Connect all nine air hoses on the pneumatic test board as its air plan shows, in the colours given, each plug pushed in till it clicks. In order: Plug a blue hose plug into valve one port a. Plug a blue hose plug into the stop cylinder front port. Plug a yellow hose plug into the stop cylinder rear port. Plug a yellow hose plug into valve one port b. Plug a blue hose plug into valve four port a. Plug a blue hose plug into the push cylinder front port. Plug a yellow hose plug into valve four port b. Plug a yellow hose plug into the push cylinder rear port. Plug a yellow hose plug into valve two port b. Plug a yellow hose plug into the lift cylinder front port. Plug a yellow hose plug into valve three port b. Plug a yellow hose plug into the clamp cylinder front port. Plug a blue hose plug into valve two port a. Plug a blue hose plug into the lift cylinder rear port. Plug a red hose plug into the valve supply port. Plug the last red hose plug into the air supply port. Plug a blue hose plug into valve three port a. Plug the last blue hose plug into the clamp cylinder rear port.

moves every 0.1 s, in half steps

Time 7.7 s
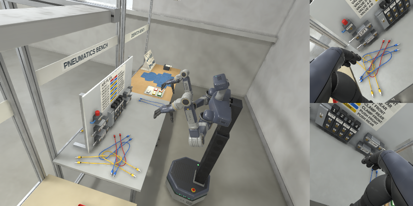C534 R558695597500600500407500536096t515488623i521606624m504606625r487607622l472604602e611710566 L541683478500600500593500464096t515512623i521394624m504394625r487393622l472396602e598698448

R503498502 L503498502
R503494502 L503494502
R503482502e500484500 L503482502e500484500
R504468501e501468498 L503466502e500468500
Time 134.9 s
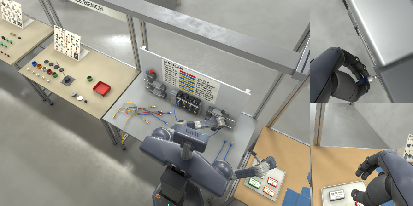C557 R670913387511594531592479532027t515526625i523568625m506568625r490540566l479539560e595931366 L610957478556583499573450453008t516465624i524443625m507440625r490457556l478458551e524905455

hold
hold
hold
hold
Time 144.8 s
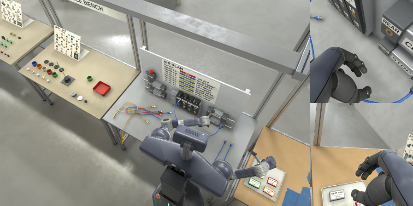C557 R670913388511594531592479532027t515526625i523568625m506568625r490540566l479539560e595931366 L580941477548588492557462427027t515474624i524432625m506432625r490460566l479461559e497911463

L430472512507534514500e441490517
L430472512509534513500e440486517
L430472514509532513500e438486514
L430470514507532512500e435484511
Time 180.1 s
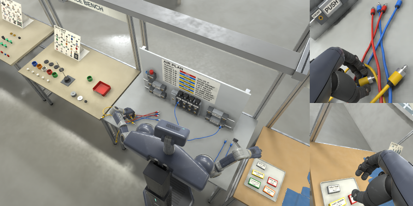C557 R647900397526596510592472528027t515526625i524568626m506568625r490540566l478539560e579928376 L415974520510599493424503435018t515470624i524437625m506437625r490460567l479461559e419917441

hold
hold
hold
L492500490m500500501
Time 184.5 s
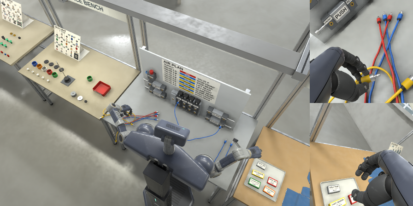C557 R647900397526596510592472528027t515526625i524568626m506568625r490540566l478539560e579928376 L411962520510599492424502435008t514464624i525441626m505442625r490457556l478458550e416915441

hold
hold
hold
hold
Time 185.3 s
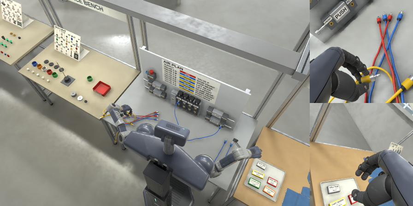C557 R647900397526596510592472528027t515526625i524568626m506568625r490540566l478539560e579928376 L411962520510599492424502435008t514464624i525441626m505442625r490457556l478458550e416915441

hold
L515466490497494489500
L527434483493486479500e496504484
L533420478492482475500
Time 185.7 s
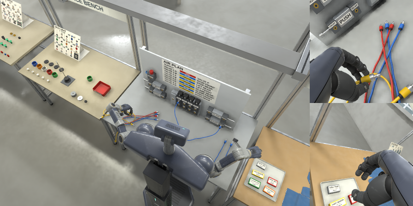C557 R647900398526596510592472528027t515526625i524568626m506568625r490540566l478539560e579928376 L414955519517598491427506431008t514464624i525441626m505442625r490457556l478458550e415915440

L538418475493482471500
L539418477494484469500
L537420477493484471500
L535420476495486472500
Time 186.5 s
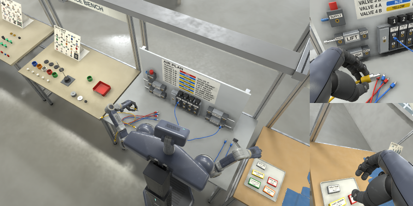C557 R647900397526596510592472528027t515526625i524568626m506568625r490540566l478539560e579928376 L431919510558581494453527416008t514464624i525441626m505442625r490457556l478458550e420921433

L533412478497490474500e506504500
L530408479496492476500e499498504
L527406483496494478500e489490510
L525404486493496481500
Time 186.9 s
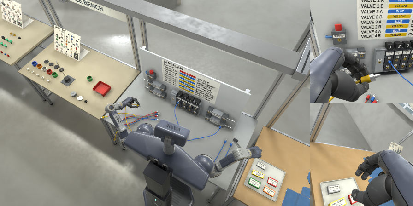C557 R647900397526596510592472528027t515526625i524568626m506568625r490540566l478539560e579928376 L439899506572570496464532413008t514464624i525441626m505442625r490457556l478458550e419920434

L521402485490498483500
L518402486490500485500
L516402488489500487500
L515400490489500487500e464454527
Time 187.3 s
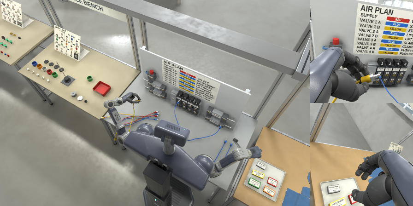C557 R647900397526596510592472528027t515526625i524568626m506568625r490540566l478539560e579928376 L443877503579561491468529410008t514464624i525441626m505442625r490457556l478458550e413914440

L515400490489500487500
L516402488487500486500
L516402488487500486500
L514400487489498487500e472444526
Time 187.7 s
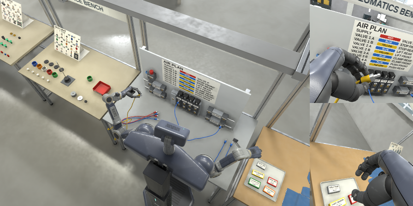C557 R647900397526596510592472528027t515526625i524568626m506568625r490540566l478539560e579928376 L447855501584552486470523407008t514464624i525441626m505442625r490457556l478458550e406902447

L512400485491496487500e471442521
L510400484491496487500e476442520
L513400483492496485500e478440519
L511400482493494486500
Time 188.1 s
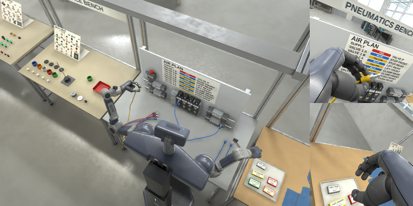C557 R647900397526596510592472528027t515526625i524568626m506568625r490540566l478539560e579928376 L449833498589543485475519405008t514464624i525441626m505442625r490457556l478458550e401889451

L509402482493492488500
L510402480493490488500
L508400479495490486500e485436502
L508400479495490486500e485434496
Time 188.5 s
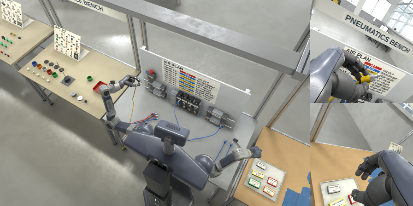C557 R647900397526596510592472528027t515526625i524568626m506568625r490540566l478539560e579928376 L451814496593535489482516403008t514464624i525441626m505442625r490457556l478458550e397874453

L506402479495488486500
L506404479497488487500e499432510
L508414479497490489500e509444519
L508448488
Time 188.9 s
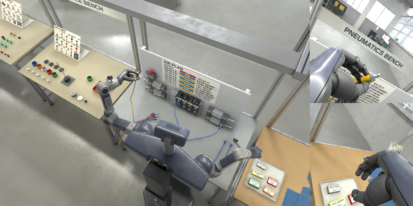C557 R647900397526596510592472528027t515526625i524568626m506568625r490540566l478539560e580928376 L453792492597525496492514401008t514464624i525441626m505442625r490457556l478458550e396859455

L503482495
L499498498501500498500
L497500495
hold
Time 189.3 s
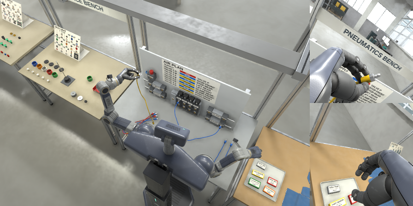C557 R647900397526596510592472528027t515526625i524568626m506568625r490540566l478539560e580928376 L453788491597523497494513401008t514464624i525441626m505442625r490457556l478458550e397858455

hold
hold
hold
hold
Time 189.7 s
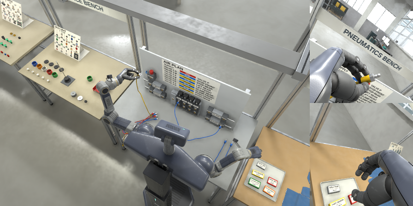C557 R647900397526596510592472528027t515526625i524568626m506568625r490540566l478539560e580928376 L453788491597523497494514401008t514464624i525441626m505442625r490457556l478458550e397858455

hold
hold
hold
hold
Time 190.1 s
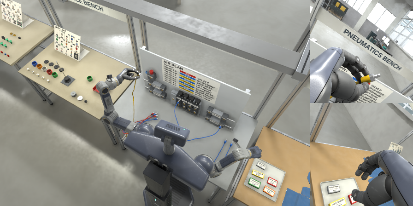C557 R647900397526596510592472528027t515526625i524568626m506568625r490540566l478539560e580928376 L453788491597523497494514401008t514464624i525441626m505442625r490457556l478458550e397858455

hold
hold
hold
hold
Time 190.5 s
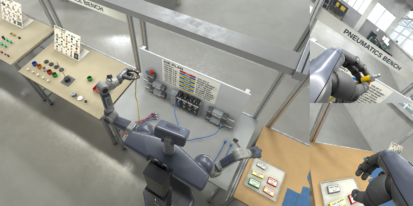C557 R647900397526596510592472528027t515526625i524568626m506568625r490540566l478539560e580928376 L453788491597523497494513401008t514464624i525441626m505442625r490457556l478458550e397858455

hold
hold
hold
hold
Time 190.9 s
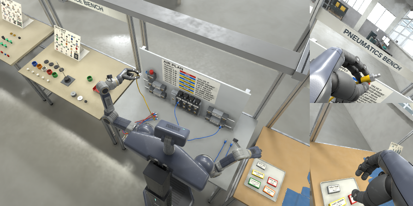C557 R647900397526596510592472528027t515526625i524568626m506568625r490540566l478539560e580928376 L453788491597523497494514401008t514464624i525441626m505442625r490457556l478458550e397858455

hold
hold
hold
hold
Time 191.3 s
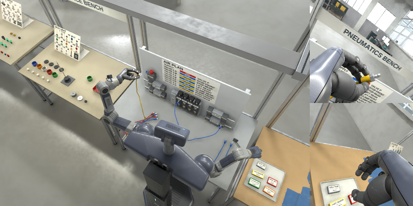C557 R647900397526596510592472528027t515526625i524568626m506568625r490540566l478539560e580928376 L453788491597523497493514401008t514464624i525441626m505442625r490457556l478458550e397858455

hold
hold
hold
hold
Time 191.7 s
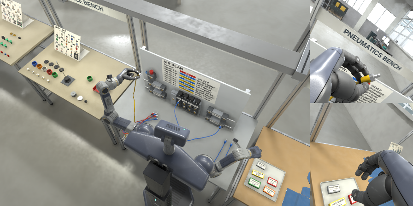C557 R647900397526596510592472528027t515526625i524568626m506568625r490540566l478539560e580928376 L453788491597523497494514401008t514464624i525441626m505442625r490457556l478458550e397858455

hold
hold
hold
hold
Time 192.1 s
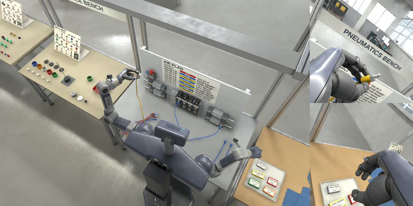C557 R647900397526596510592472528027t515526625i524568626m506568625r490540566l478539560e580928376 L453788491597523497494514401008t514464624i525441626m505442625r490457556l478458550e397858455

hold
hold
hold
hold
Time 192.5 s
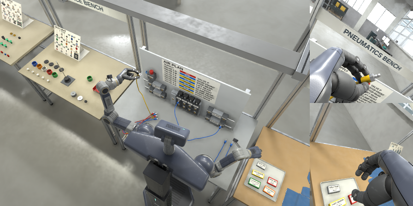C557 R647900397526596510592472528027t515526625i524568626m506568625r490540566l478539560e580928376 L453788491597523497493514401008t514464624i525441626m505442625r490457556l478458550e397858455

hold
hold
hold
hold
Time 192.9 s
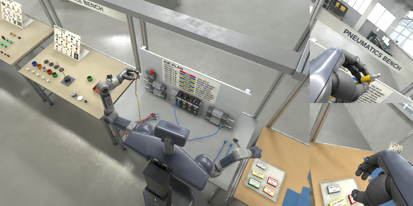C557 R647900397526596510592472528027t515526625i524568626m506568625r490540566l478539560e580928376 L453788491597523497494514401008t514464624i525441626m505442625r490457556l478458550e397858455

hold
hold
hold
hold
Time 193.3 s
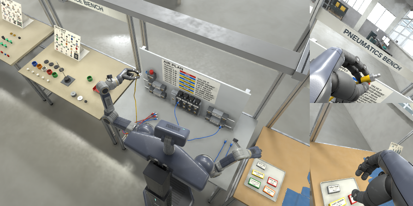C557 R647900397526596510592472528027t515526625i524568626m506568625r490540566l478539560e580928376 L453788491597523497494514401008t514464624i525441626m505442625r490457556l478458550e397858455

hold
hold
hold
hold
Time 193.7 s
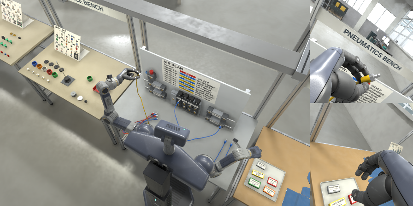C557 R647900397526596510592472528027t515526625i524568626m506568625r490540566l478539560e580928376 L453788491597523497494514401008t514464624i525441626m505442625r490457556l478458550e397858455

hold
hold
hold
hold
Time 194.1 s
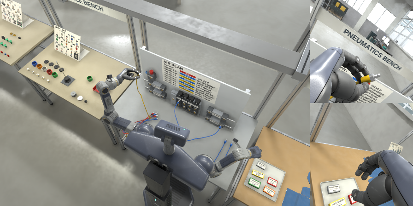C557 R647900397526596510592472528027t515526625i524568626m506568625r490540566l478539560e580928376 L453788491597523497493514401008t514464624i525441626m505442625r490457556l478458550e397858455

hold
hold
hold
hold
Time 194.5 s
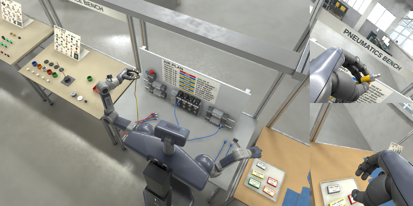C557 R647900397526596510592472528027t515526625i524568626m506568625r490540566l478539560e580928376 L453788491597523497494514401008t514464624i525441626m505442625r490457556l478458550e397858455

hold
hold
hold
hold
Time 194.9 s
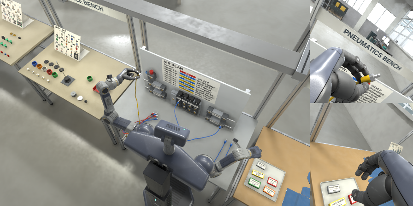C557 R647900397526596510592472528027t515526625i524568626m506568625r490540566l478539560e580928376 L453788491597523497494514401008t514464624i525441626m505442625r490457556l478458550e397858455

hold
hold
hold
hold
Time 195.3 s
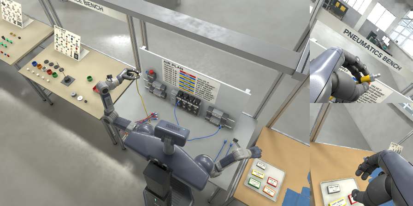C557 R647900397526596510592472528027t515526625i524568626m506568625r490540566l478539560e580928376 L453788491597523497494514401008t514464624i525441626m505442625r490457556l478458550e397858455

hold
hold
hold
hold
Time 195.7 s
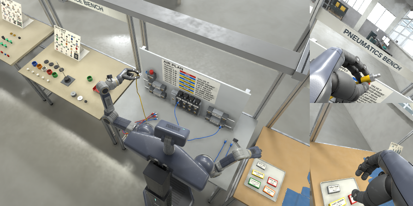C557 R647900397526596510592472528027t515526625i524568626m506568625r490540566l478539560e580928376 L453788491597523497494514401008t514464624i525441626m505442625r490457556l478458550e397858455

hold
hold
hold
hold
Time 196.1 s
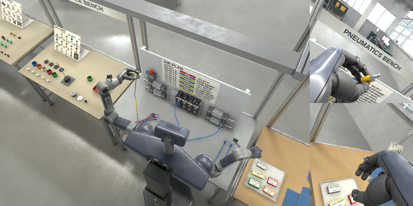C557 R647900397526596510592472528027t515526625i524568626m506568625r490540566l478539560e580928376 L453788491597523497494514401008t514464624i525441626m505442625r490457556l478458550e397858455

hold
hold
hold
hold
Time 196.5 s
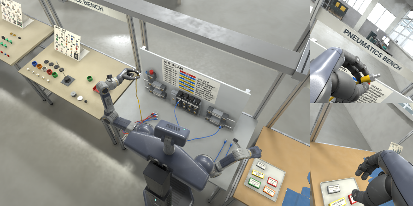C557 R647900397526596510592472528027t515526625i524568626m506568625r490540566l478539560e580928376 L453788491597523497494514401008t514464624i525441626m505442625r490457556l478458550e397858455

hold
hold
hold
hold
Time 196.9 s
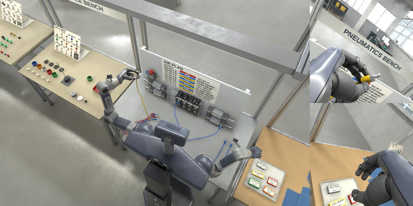C557 R647900397526596510592472528027t515526625i524568626m506568625r490540566l478539560e580928376 L453788491597523497494514401008t514464624i525441626m505442625r490457556l478458550e397858455

hold
hold
hold
hold
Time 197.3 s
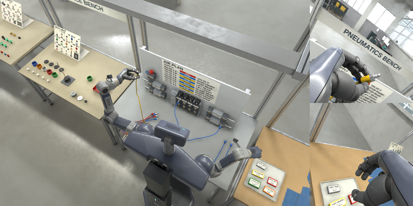C557 R647900397526596510592472528027t515526625i524568626m506568625r490540566l478539560e580928376 L453788491597523497494514401008t514464624i525441626m505442625r490457556l478458550e397858455

hold
hold
hold
hold
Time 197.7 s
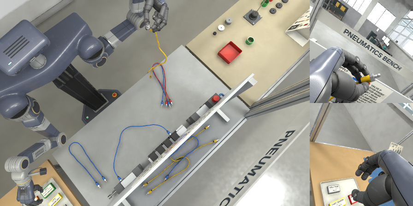C576 R354756192502596472503472404027t515526625i524568626m506568625r490540566l478539560e351784262 L496644354471523407406514533008t514464624i525441626m505442625r490457556l478458550e476714418

hold
hold
hold
hold
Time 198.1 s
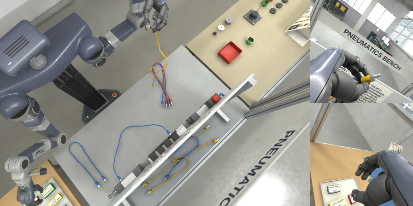C576 R354756192502596472503472404027t515526625i524568626m506568625r490540566l478539560e351784262 L496644354471523407406514533008t514464624i525441626m505442625r490457556l478458550e476714418

hold
hold
hold
hold
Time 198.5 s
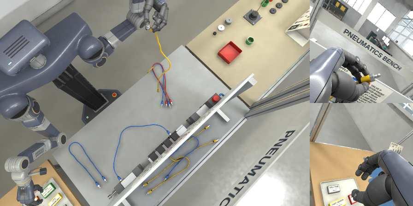C576 R354756192502596472503472404027t515526625i524568626m506568625r490540566l478539560e351784262 L496644354471523407406514533008t514464624i525441626m505442625r490457556l478458550e476714418

hold
hold
hold
hold
